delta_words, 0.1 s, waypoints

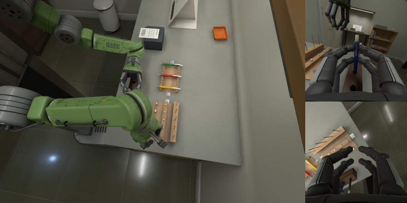R -37 554 80, 11 99 -9, -66 0 -75, 12, tips 18 -15 146, 18 14 147, -18 14 147, -18 -14 147. L -134 592 283, -7 0 -100, -98 -18 7, 6, tips 19 11 146, 18 -10 146, -18 -11 146, -18 11 146. Base. Camera 716, -4 93 37, 100 5 0

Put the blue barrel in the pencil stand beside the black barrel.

R left 1 near 1 tipaway 0 open 1t500500500i500500500m500500500r500500500 L left 2 down 8 tipaway 0 close 6t500490495i500515493m500515493r500485493 B500500500
